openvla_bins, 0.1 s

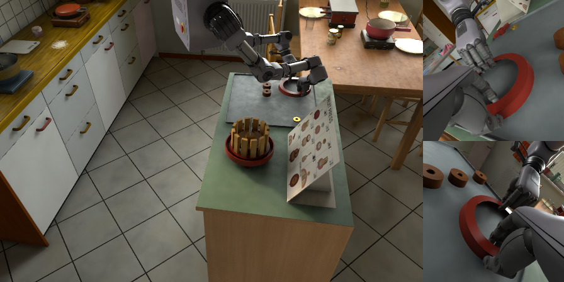R 506 -270 1914, 3 68 73, -24 -70 67, 16, tips 15 31 124, 22 61 125, 5 62 125, -13 72 122, -30 58 110. L 460 -372 2028, 6 80 60, -48 -50 72, 5, tips 14 -32 124, 22 -60 126, 5 -44 66, -12 -41 58, -27 -38 54. Base. Camera 1929, -3 -74 -67

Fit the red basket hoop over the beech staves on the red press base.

128 128 128 128 128 128 0 128 129 127 128 128 128 128 127 127 128 128 128 128 128 128 128 128 128 128 128 128 0 128 128 128 128 128 128 128 128 127 128 128 127 128 127 127 128 128 128
